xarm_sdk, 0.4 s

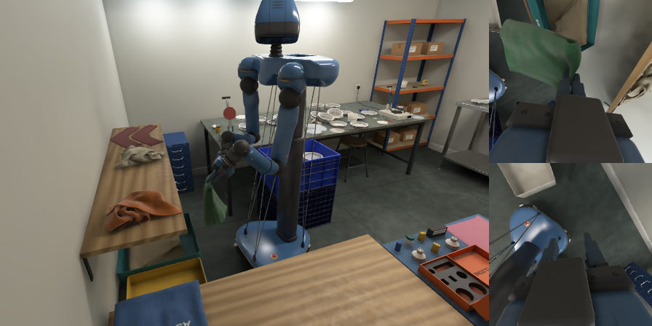R 341 -70 906, 20 6 -98, 76 -64 12, 51. L 538 251 1056, 59 -32 -74, 65 -35 67, 8. Base. Camera 890 1301 1676, -41 -80 -44, -89 46 -2
right.set_servo_cartesian([341.5, -70.0, 906.0, 173.2, -10.2, 50.8])
right.set_gripper_position(460)
left.set_servo_cartesian([538.2, 251.1, 1055.6, 137.7, -0.1, 61.8])
left.set_gripper_position(71)
base.move(0.0, 0.0, 0.0)

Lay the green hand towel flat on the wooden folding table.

right.set_servo_cartesian([343.2, -70.9, 905.2, 173.4, -10.2, 50.7])
left.set_servo_cartesian([540.3, 249.9, 1055.0, 137.8, -0.2, 61.7])
left.set_gripper_position(61)
base.move(-19.4, 11.7, -0.1)
